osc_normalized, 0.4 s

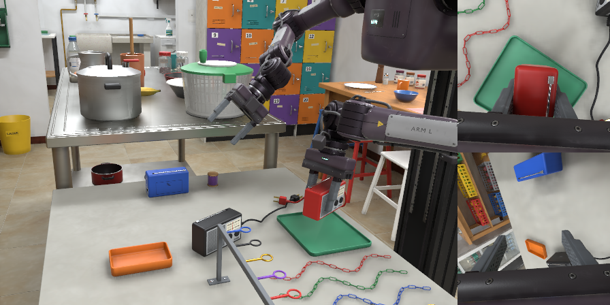R 486 -145 212, 71 13 -69, -70 5 -71, 80. L 303 88 90, 23 15 -96, 55 -83 0, 45. Base. Camera 733 918 515, -23 -92 -32, -97 23 3

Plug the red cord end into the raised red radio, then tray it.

[0.000, 0.000, 0.000, 0.000, 0.000, 0.000, -0.45, 0.005, -0.003, -0.104, 0.000, 0.000, 0.000, 0.37, 0.000, 0.000, 0.000]
